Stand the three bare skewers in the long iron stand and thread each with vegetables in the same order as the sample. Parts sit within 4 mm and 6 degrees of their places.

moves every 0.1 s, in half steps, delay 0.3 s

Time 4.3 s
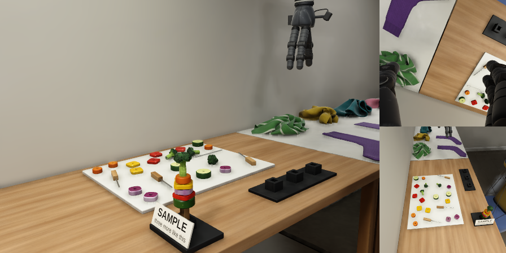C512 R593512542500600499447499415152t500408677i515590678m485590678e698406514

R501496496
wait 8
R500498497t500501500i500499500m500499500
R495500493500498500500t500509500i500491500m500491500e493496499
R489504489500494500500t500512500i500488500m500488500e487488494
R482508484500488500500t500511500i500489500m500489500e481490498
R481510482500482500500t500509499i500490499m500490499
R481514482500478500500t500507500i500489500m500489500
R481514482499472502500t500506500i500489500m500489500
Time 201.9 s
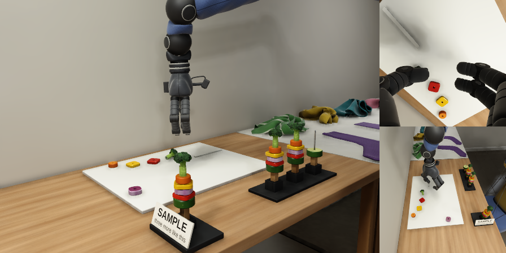C512 R490561502502600499491499400043t500466659i515532660m485532660e594439519

R439542516503516502500
R464532510502510504500
R486522504
R497510500
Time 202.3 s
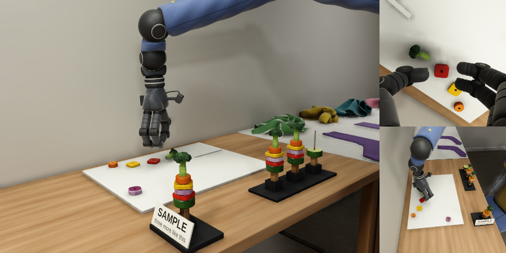C512 R472571507502600500473500404043t500466659i515532660m485532660e577449511

R500502497502500501500
hold
hold
R500514497500502500500
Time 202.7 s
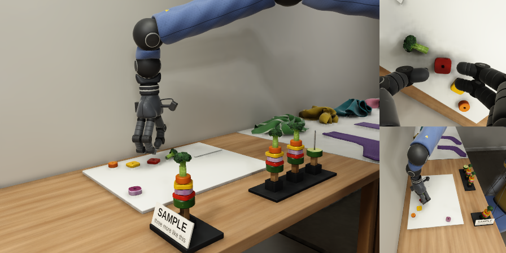C512 R468575508500600500470500405043t500466659i515532660m485532660e573454510

R501530498e487524497
R501536498502502501500e487524497
R501532498
R502524497500500500500
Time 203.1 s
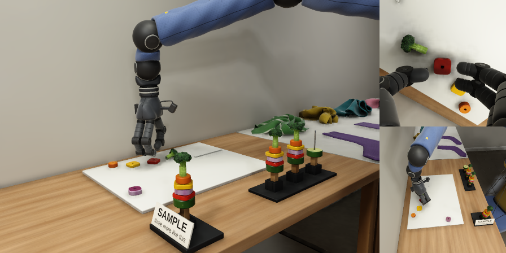C512 R468578508500600500469500405043t500466659i515532660m485532660e573455510

R502516497
R500508497
R501504498i500501501
Rm500501501
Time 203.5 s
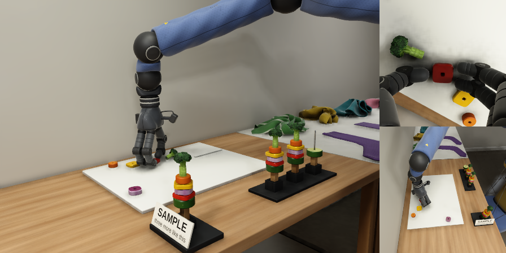C512 R468585508500600501469501405043t500466659i515531660m485532659e571459510

Rt500506500i500496501m500496501
hold
hold
Rt500503500i500496501m500496501
Ri500496501m500496501
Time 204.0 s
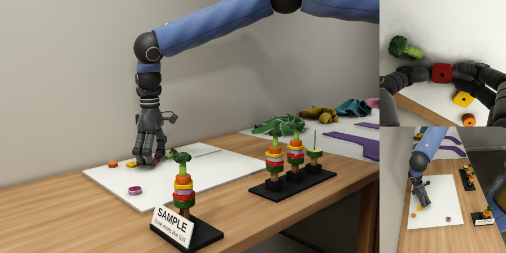C512 R468585508500600500469500405041t500467658i515531659m485531659e571459510

Rt500502500i500496501m500496501
Rt500500499i500499500m500499500
Rt500506497i500495498m500495498
Rt500512494i500491496m500491496
Rt500513494i500490496m500490496
Rt500513494i500489496m500489496
